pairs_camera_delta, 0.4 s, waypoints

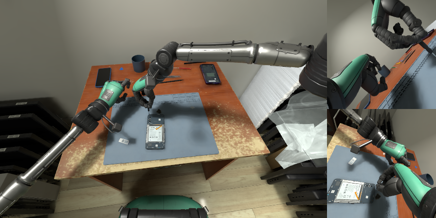R -63 -16 529, 13 71 70, -94 -15 32, 0, tips 16 37 124, 21 50 122, 4 48 119, -9 33 67, -19 34 62. L -159 -83 604, 24 -20 95, -37 88 29, 10, tips 17 -29 107, 18 -65 108, 7 -44 74, -10 -41 65, -21 -40 59. Base. Head 0 44. Camera 1257, 0 -60 -80

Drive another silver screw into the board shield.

R: position x=+1 y=+0 z=+0 rotation rx=+0.3 ry=-0.3 rz=-0.4 thumb thumb_x=+0 thumb_y=+7 thumb_z=-2 index index_x=+0 index_y=-3 index_z=-1 middle middle_x=+1 middle_y=-2 middle_z=-1 ring ring_x=+0 ring_y=-1 ring_z=+1 little little_x=+0 little_y=+0 little_z=+0 | L: position x=+0 y=+0 z=+0 rotation rx=-0.1 ry=+0.0 rz=+0.0 grip=-1 thumb thumb_x=+0 thumb_y=-1 thumb_z=-1 index index_x=+0 index_y=+0 index_z=+0 middle middle_x=+0 middle_y=+0 middle_z=+0 ring ring_x=+0 ring_y=+0 ring_z=+0 little little_x=+0 little_y=+0 little_z=+0 | base forward=+0 left=+0 turn_left=+0.0 | head pan=+0.1 tilt=+0.0
